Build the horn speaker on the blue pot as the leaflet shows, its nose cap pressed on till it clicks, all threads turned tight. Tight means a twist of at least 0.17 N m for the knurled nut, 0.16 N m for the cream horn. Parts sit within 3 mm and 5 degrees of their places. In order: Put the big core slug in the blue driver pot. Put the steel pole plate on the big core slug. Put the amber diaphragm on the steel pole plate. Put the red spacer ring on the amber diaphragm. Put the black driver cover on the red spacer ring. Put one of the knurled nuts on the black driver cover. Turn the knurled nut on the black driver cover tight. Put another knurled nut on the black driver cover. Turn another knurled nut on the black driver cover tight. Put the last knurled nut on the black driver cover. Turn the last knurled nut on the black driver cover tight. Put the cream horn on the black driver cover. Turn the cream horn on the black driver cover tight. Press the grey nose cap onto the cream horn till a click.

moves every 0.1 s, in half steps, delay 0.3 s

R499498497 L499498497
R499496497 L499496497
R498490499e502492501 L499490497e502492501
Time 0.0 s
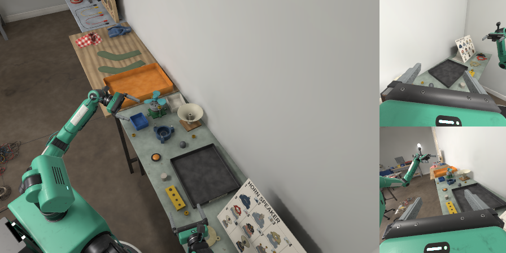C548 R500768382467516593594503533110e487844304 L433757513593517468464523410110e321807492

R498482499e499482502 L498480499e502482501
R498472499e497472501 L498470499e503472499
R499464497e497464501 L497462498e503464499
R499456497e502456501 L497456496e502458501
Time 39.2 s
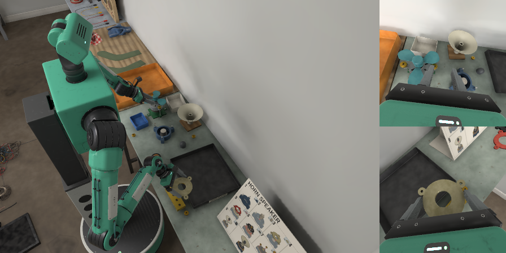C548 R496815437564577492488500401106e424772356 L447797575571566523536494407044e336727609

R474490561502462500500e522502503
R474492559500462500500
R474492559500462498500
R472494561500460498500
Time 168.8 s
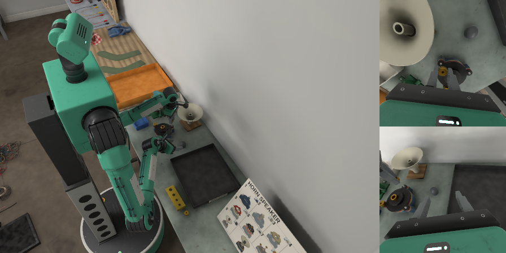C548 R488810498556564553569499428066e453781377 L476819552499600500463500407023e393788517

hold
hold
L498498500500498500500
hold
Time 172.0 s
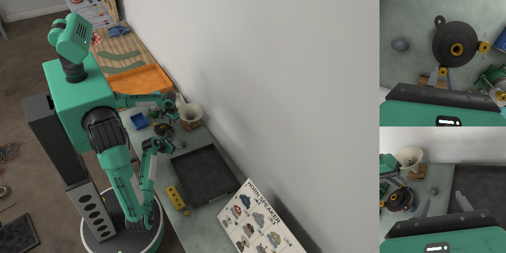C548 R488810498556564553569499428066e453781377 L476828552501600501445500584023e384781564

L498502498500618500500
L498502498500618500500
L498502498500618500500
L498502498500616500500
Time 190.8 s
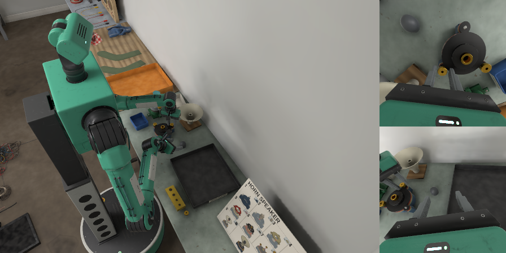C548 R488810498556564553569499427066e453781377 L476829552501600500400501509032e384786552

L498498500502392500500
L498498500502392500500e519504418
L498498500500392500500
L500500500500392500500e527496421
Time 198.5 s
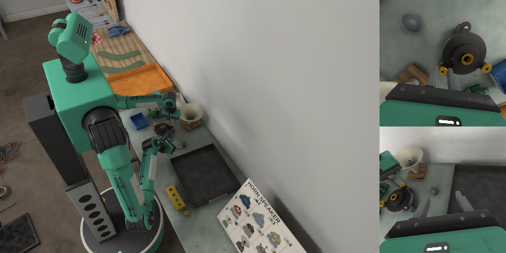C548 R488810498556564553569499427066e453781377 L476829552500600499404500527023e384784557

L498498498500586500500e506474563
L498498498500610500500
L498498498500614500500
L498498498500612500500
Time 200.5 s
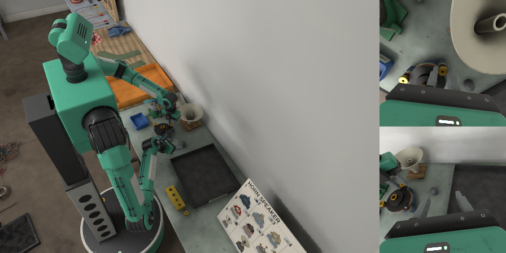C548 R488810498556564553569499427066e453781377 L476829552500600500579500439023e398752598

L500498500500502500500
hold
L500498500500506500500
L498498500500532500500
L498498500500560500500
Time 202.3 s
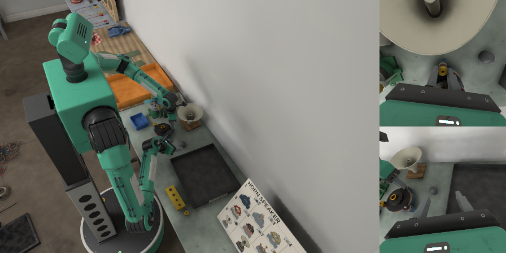C548 R489811493555566551566503425061e453779373 L476829552500600500523500403032e402747601

R510512427500524530497 L498494500
R507514434500524528500e495478463 L498476500
R507514436500524528497e494478467 L497456504
R506514438498526528500 L490438513
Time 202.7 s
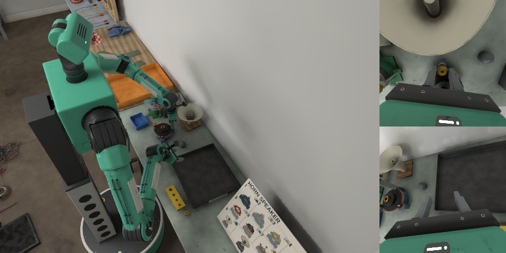C548 R492813477547576544552517416055e454773361 L476829552500600500523500403032e402747601

R506512438496528528497 L483426524
R506514440496528528500 L479414536
R506514442497528526496 L476408541
R505514444497528524500 L474406543
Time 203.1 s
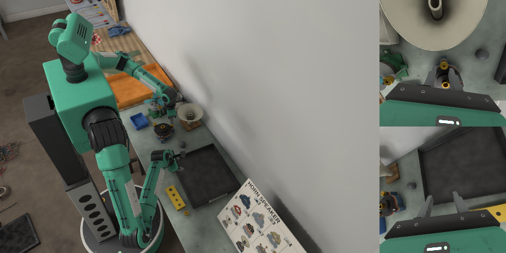C548 R494816463537586534528525407049e453768354 L474815555500600500523500403032e399741605

R504514442495528524497e494486483 L472404545
R506514440493530523500 L472406547
R506514442493530523500 L471410549
R506516440493530523500 L471410551
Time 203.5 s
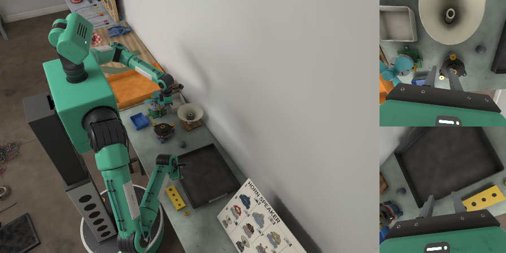C548 R495819452528592527507526404042e452764349 L470798563500600500523500403032e392731613

R506516438491530523500 L471410551
R507518436489532521500e495490489 L469416550
R509518433489532519500e493492489 L469426548
R507520430489532519500e494488487 L477446537
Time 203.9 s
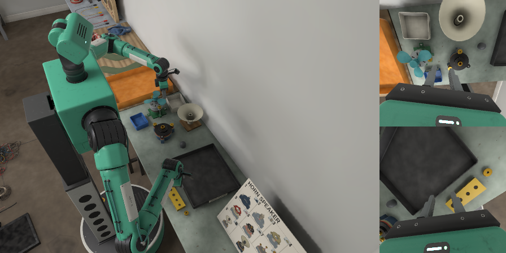C548 R497822440517597517482520404042e452761345 L464779574500600500523500403032e383720619

R508524424487530518500e496486485 L485466524
R511528419488528517500 L492482513
R511532415488526513500
R511526431493516507500 L498498498502500500500
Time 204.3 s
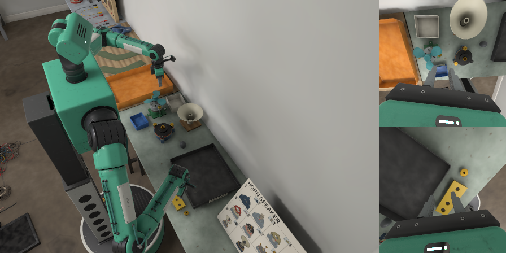C548 R499826426506600506459508409042e450758342 L460767582500600500523500403032e375713621

R506518452
R503508476
R499502492
hold
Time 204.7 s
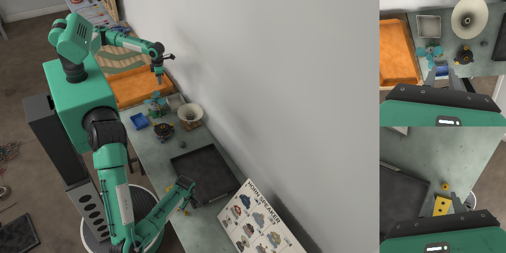C548 R501832412500600501447501415042e450753338 L459766582500600500523500403032e375713621

hold
hold
hold
hold
R500512498
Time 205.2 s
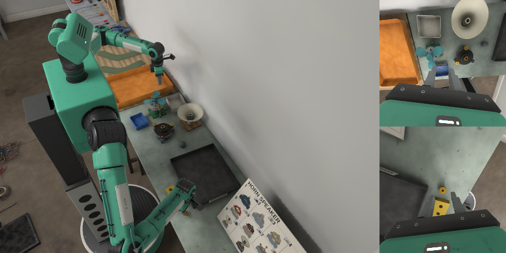C548 R501832411500600500448500415042e450753337 L459767582500600500523500403032e375713621

R500528498
R500538498e494522517
R500538498498500500500e494522517
R500532498e496518514
R498522498e499512510
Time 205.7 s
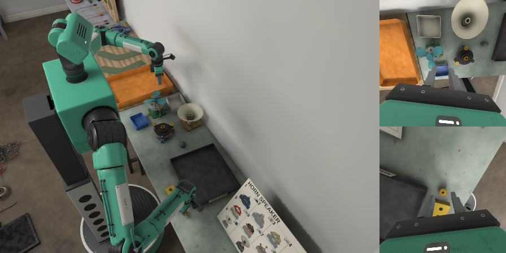C548 R502837411500600501448500415042e449755339 L459767582500600500523500403032e375713621

R498510500e497506506
R498502500 L498498500
hold
hold
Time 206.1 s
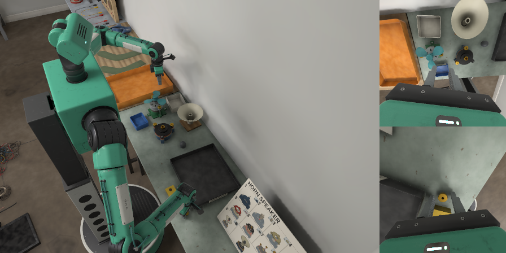C548 R502842411500600500447500415042e448757341 L459767582500600500523500403032e375713621

R498498500500500500460
R498498500500500500460
R498498500500500500464
hold
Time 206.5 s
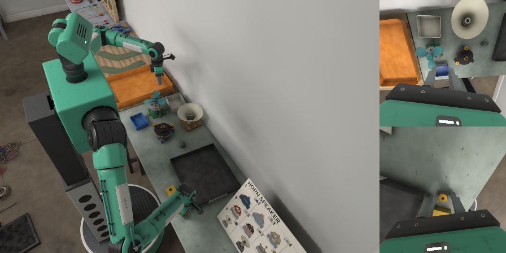C548 R502842411500600500447500415036e448757341 L459767583500600500523500403032e375713621

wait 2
R500476498
R498454502
R492436515500496500500
R483434534500492500500
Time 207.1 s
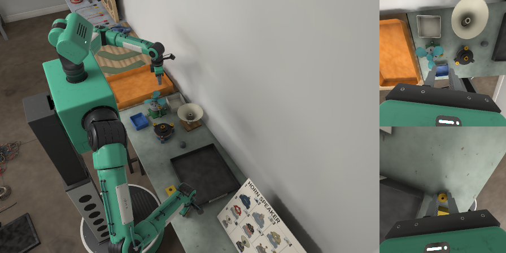C548 R502842411500600500447500415022e448757340 L459767583500600500523500403032e375713621

R475444563500480500500e518516519
R468456587500468500500e525536540
R464468602502456500500e533546553
R464474606502448500500e538548562
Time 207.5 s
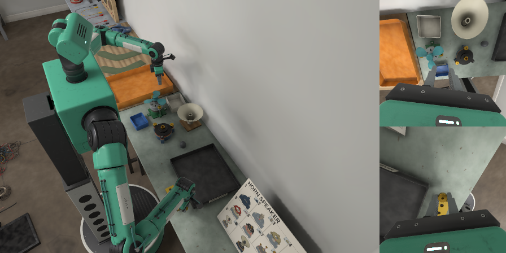C548 R500830415500600499451500413022e451755340 L459767582500600500523500403032e375713621

R464478604500442500500e541548570
R464480604500438500500e544544577
R464484604502436500500e546540581
R463486608502432500500e547538587
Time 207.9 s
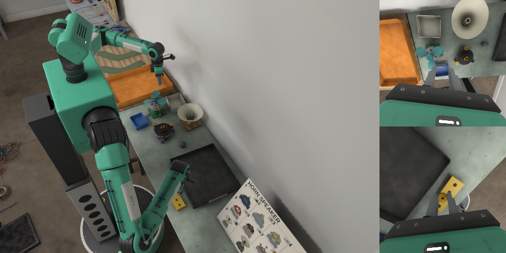C548 R493824436500600500482500402022e459765353 L459767583500600500523500403032e375713621

R464486604502430500500e548534591
R464486606500426500500e547528597
R464488604500428500500e545522601
R464488606502428498500e544516605
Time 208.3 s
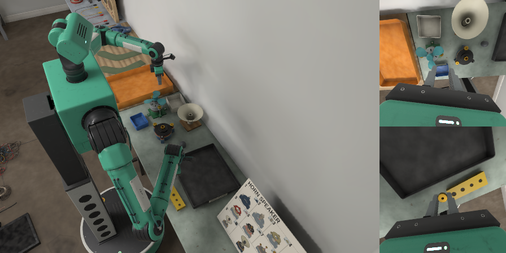C548 R485821458500600500530500405022e468773370 L459767583500600500523500403032e375713621

R462490604502430500500e542512605
R462490604500432500500e542504611
R464492606500436500500e561484613
R464494606502440500500e581462618
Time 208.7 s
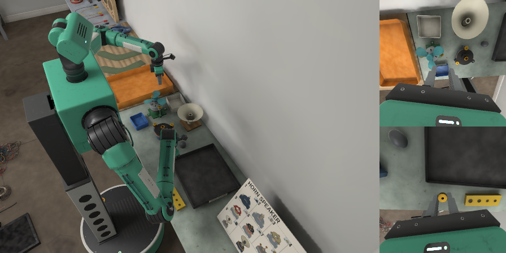C548 R478819481501600500574499432022e477777392 L459767583500600500523500403032e375713621

R464496604502444500500e579450620
R464498602502452500500e550456620
R463502598502462500500e531460615
R464504590502474500500e510470604
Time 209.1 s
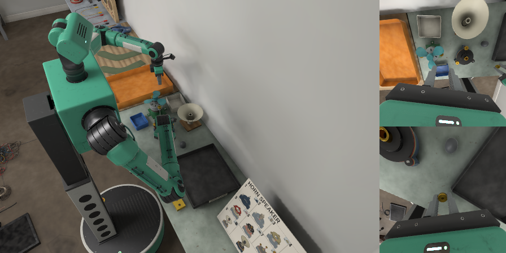C548 R470818503501600500596499472022e491771417 L459767583500600500523500403032e375713621

R475508569502486500500
R482510542
R492508517
hold
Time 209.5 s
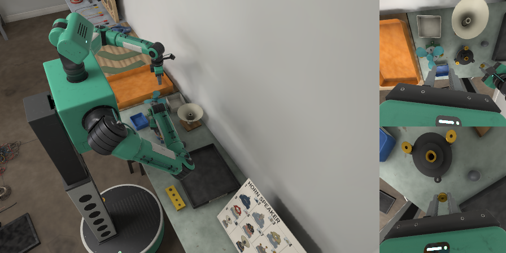C548 R463819523501600500600499497022e494765438 L459767583500600500523500403032e375713621

R501500496500500500500
hold
R498498498
hold
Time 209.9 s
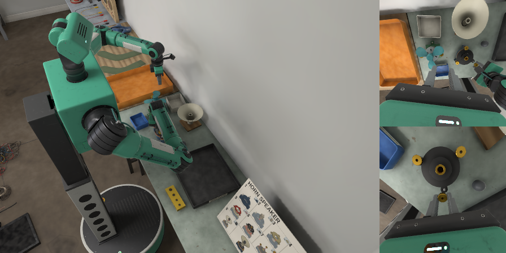C548 R462820527501600501600499497022e493765440 L459767583500600500523500403032e375713621

hold
hold
hold
hold
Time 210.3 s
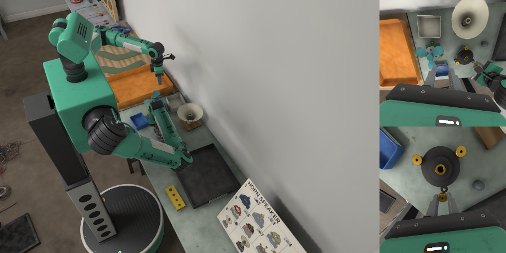C548 R462820527501600500600499497022e493765440 L459767583500600500523500403032e375713621

R501498496
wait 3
R504516499
R510534501
R508536499
R502524498
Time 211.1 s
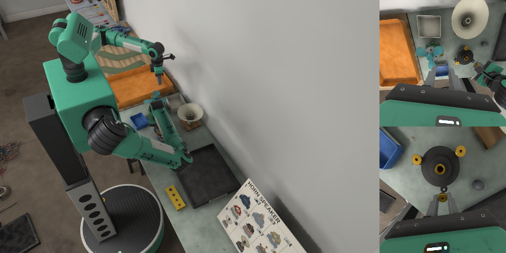C548 R462821527501600500600499497022e493765440 L459767583500600500523500403032e375713621

R498516498
R498512498
hold
hold
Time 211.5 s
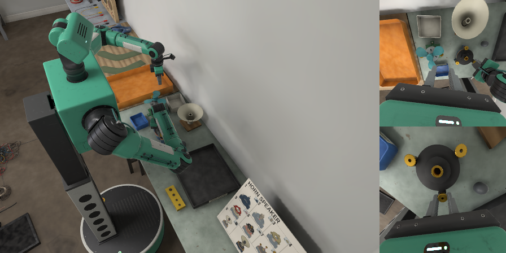C548 R464827527501600500600499497022e491766440 L459767583500600500523500403032e375713621

hold
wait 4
R501500496500546500500
R499500496500594502500
R500500498500616502500e441546486
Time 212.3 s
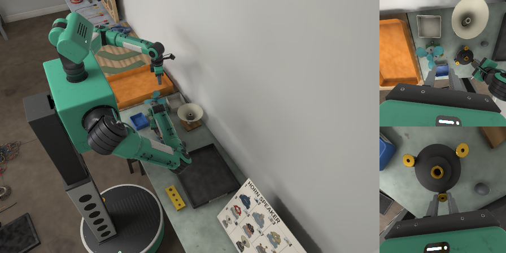C548 R464828528501600501600499497022e491766440 L459767583500600500523500403032e375713621

R500500498500618502500
R500500498500618500500
R500500498500620500500
R502498498502616502500
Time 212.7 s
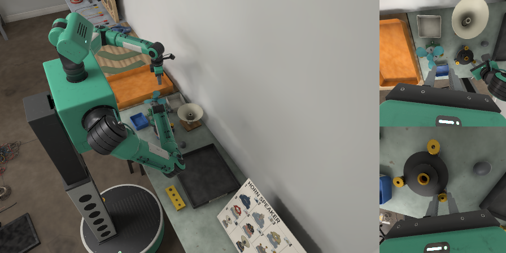C548 R463829528501600500573499432022e481774437 L459767583500600500523500403032e375713621

R502498498502616502500e426532498
R503498496500618500500
R503498496500616500500
R503498496500618500500
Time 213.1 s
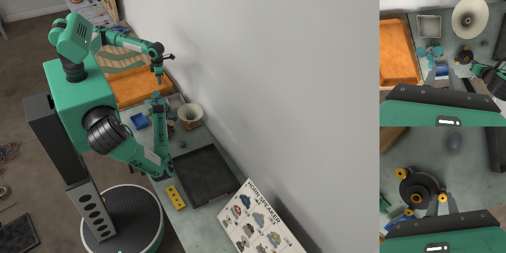C548 R463829528500600500498500400022e467781436 L459767583500600500523500403032e375713621

R503498496500616500500
R503498496500616502500
R503498496500616502500
R503498496500618502500e449502517
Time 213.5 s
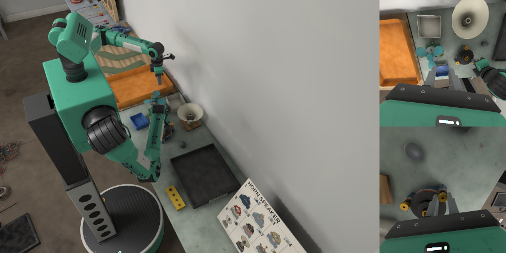C548 R463829528500600500424500435022e451786437 L459767583500600500523500403032e375713621

R503498496500616502500e491500507
R503498494500616502500e510498501
R503498494500618502500e508498503
R503498494500618502500e502500502
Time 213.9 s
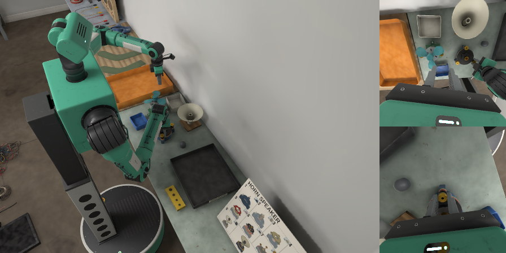C548 R463829528500600500401500512022e440787439 L459767583500600500523500403032e375713621

R503498494500616502500e502500502
R501498494500616500500e502500502
R501498494500614500500e500500502
R501498496500616500500e500500502
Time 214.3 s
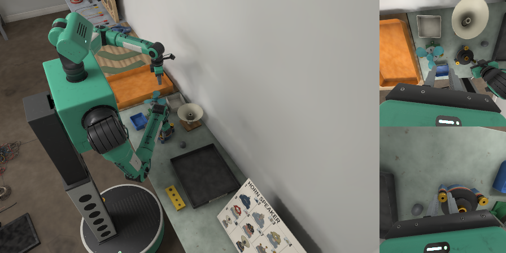C548 R464829528499600500443500582022e440787439 L459767583500600500523500403032e375713621

R501498496500618500500e500498502
R501498496500618500500e500498502
R501498496500616502500e498500502
R501498496502616502500e498500502
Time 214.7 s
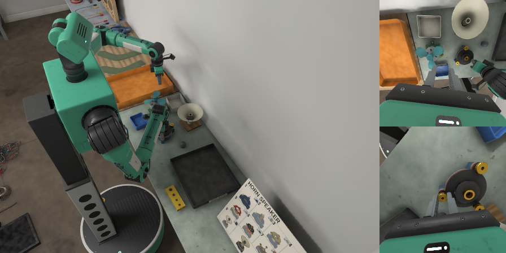C548 R464829528500600500523500597022e440787439 L459767583500600500523500403032e375713621

R501498496500608500500e498500502
R501498496500570500500
R501498496500528500500e504500503
hold
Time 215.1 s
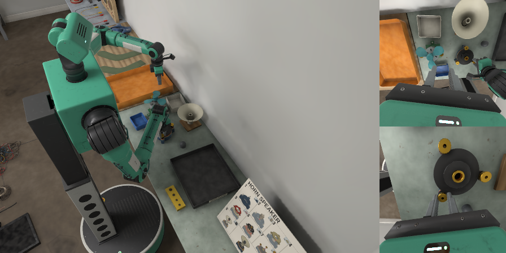C548 R463829528500600500587500550022e438787439 L459767583500600500523500403032e375713621

hold
R503498496500498500510
R503498496500498500509
hold
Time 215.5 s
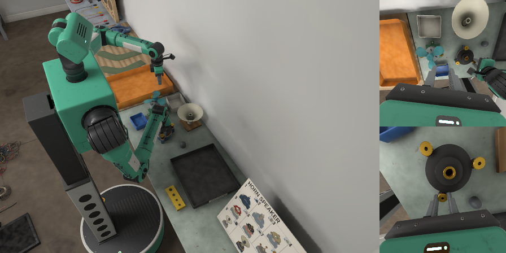C548 R463829528500600501592500538022e438787439 L459767583500600500523500403032e375713621

R498496500
R498496500500490498500
R496498501500452498500
R498498500500412500500
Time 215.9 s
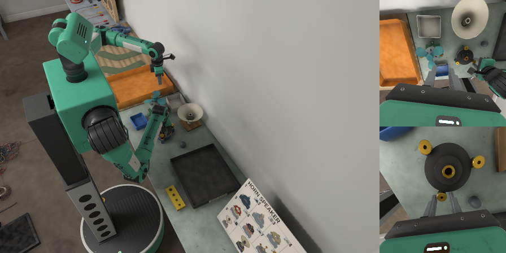C548 R464829527500600500592500539031e439787438 L459767583500600500523500403032e375713621

R500498500500388500500e586488487
R500498500500382500500
R498500498500382500500
R496500497500382500500
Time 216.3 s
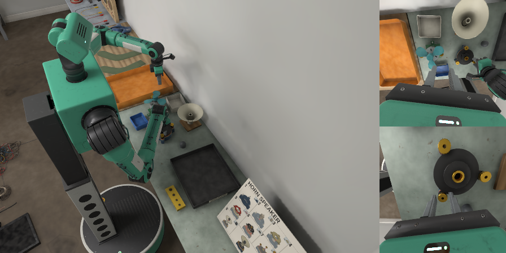C548 R464829528500600500560500580031e449786437 L459767583500600500523500403032e375713621

R496498499500384500500e581472501
R496498499500384500500
R498498498500382500500
R499498496500384500500
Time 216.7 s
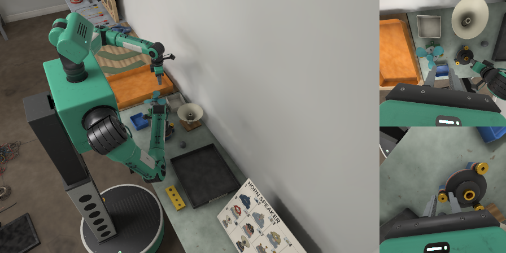C548 R463829528500600500481500598031e466782436 L459767583500600500523500403032e375713621

R499498496500384500500
R496498497500384500500e564458517
R496498497500384500500
R498498498500384500500
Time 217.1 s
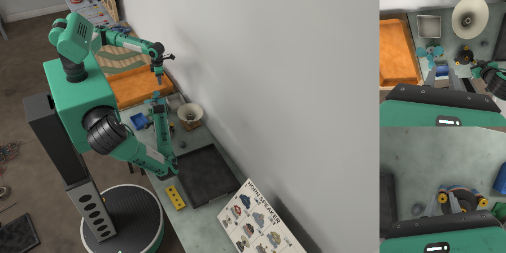C548 R463829528500600500414500552031e480775437 L459767583500600500523500403032e375713621

R498498498500384500500
R501498496500384498500
R499500496500384498500
R498500498500384500500
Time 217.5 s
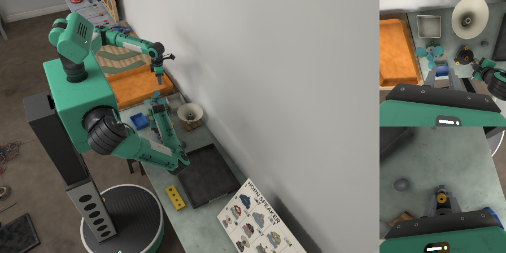C548 R463829528500600500404500471031e491766440 L459767583500600500523500403032e375713621

R500498498500384500500
R500498498500384500500
R498498498500384500500e530450528
R498498498500382500500
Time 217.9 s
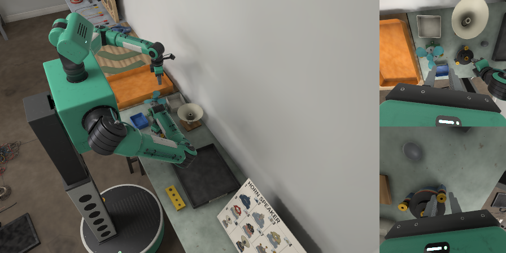C548 R463829528500600500457500410031e499757445 L459767583500600500523500403032e375713621

R498498498500382500500
R499498496500384500500
R501498496502384500500
R500498498502384500500
